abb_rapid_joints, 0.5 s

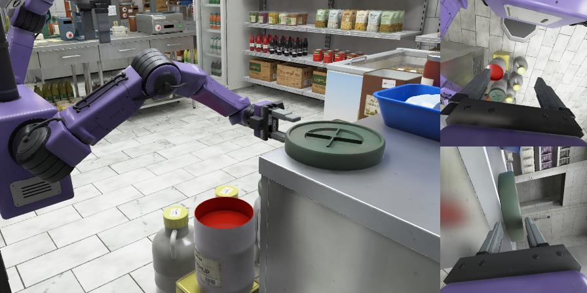R joints 128 14 15 75 28 126 -10, 600 -468 968, -1 -100 0, -1 0 100, 48. L joints 155 5 85 67 91 149 -168, 291 -37 1189, 0 0 -100, 0 100 0, 94. Torso joints 562. Camera -98 -1075 1301, 56 73 -38, 79 -62 -2
T_ROB_R: MoveAbsJ [127.8,14.5,15.3,75.0,27.6,126.0,-10.4], vmax, fine, tool0;
T_ROB_R: g_MoveTo 47.7;
T_ROB_L: MoveAbsJ [155.3,5.4,85.5,67.4,91.3,149.4,-168.0], vmax, fine, tool0;
T_ROB_L: g_MoveTo 94.0;
Set_torso [562.0];

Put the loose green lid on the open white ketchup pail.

T_ROB_R: MoveAbsJ [127.9,15.6,15.0,75.1,27.1,125.1,-10.0], vmax, fine, tool0;
T_ROB_R: g_MoveTo 7.7;
T_ROB_L: MoveAbsJ [155.4,5.3,85.4,67.3,91.3,149.5,-168.0], vmax, fine, tool0;
